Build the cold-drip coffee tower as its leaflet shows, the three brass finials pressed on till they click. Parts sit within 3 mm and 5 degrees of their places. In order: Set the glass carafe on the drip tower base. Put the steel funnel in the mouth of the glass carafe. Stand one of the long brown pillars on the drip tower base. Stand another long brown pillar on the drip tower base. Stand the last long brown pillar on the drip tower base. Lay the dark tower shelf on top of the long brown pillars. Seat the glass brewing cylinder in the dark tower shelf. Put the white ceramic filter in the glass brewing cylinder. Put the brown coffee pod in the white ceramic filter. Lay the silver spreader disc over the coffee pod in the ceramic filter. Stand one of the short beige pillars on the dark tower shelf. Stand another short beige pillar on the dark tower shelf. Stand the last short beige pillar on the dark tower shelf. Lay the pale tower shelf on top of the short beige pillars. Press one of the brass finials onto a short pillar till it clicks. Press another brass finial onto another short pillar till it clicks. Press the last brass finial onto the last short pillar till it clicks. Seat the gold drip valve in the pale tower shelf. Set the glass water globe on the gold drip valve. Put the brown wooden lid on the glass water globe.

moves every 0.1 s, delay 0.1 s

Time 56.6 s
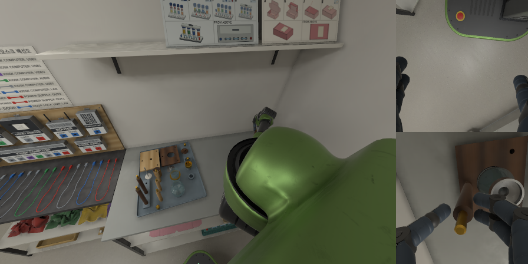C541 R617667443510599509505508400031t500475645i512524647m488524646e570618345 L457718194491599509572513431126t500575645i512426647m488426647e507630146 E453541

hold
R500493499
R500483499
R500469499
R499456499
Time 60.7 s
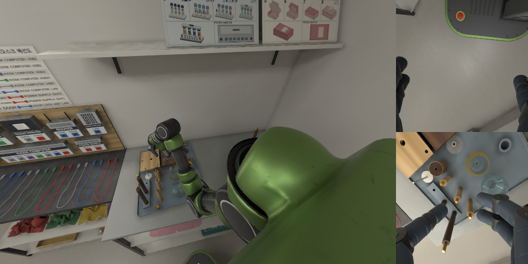C541 R450639359496600506596506474035t500473645i512526647m488526646e502651309 L457719195491599509572513431126t500575645i512426647m488426647e507630146 E453541

R442499470496487497500
R447501473496488497500
R457509477497490498500
R467521482498492499500
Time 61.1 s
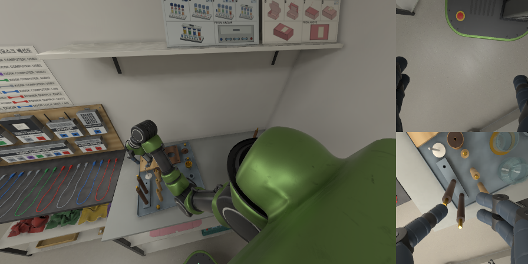C541 R426639348500600501600500490035t500473645i512526647m488526646e488646309 L455718195491599508572512432126t500575645i512426647m488426647e506629147 E453541

R479529488499494500500
R490530494
R497522497
R500513499
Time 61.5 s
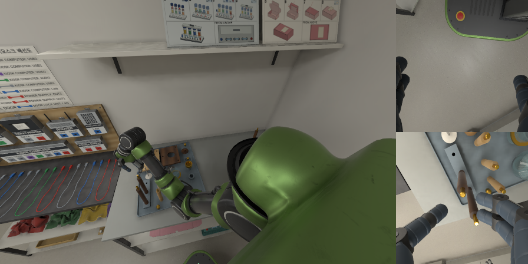C541 R419648345501600500600499497035t500473645i512526647m488526646e490648305 L455718195491599509572512432126t500575645i512426647m488426647e506629147 E453541

hold
hold
hold
hold
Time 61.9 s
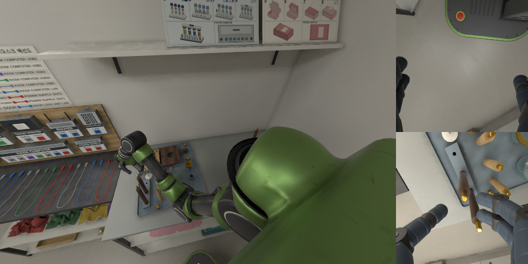C541 R418651344500600500600500497035t500473645i512526647m488526646e490649305 L455718195491599509572512432126t500575645i512426647m488426647e506629147 E453541

hold
R502499499
R503499500
hold
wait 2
